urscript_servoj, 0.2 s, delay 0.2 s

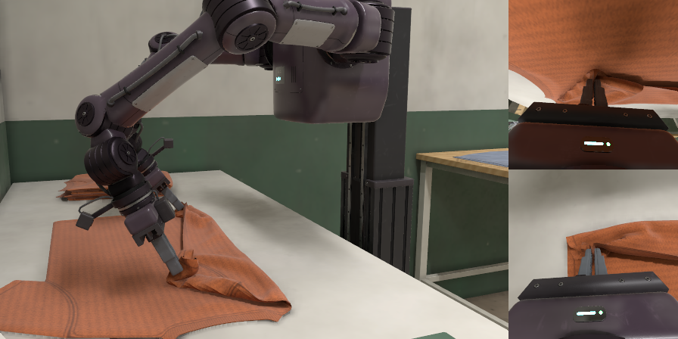R joints 92 27 -129 84 -76 36 139, 360 -205 35, -61 0 -79, 0 100 0, 5. L joints 94 23 -131 70 -78 32 119, 453 248 39, -45 9 -89, -20 -98 0, 3. Torso joints 743. Base. Camera 594 1052 341, -33 -93 -16, -94 34 0
servoj([1.6082, 0.4772, -2.2474, 1.4727, -1.3292, 0.6290, 2.4299]) # right
rq_move(244) # right
servoj([1.6416, 0.3996, -2.2922, 1.2201, -1.3565, 0.5597, 2.0799]) # left
rq_move(247) # left
set_torso([0.743])
set_base([0.000, 0.000, 0.0000])

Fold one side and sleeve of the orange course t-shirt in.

servoj([1.6091, 0.4781, -2.2480, 1.4730, -1.3305, 0.6300, 2.4284]) # right
rq_move(227) # right
servoj([1.6424, 0.4018, -2.2923, 1.2221, -1.3572, 0.5596, 2.0789]) # left
rq_move(213) # left
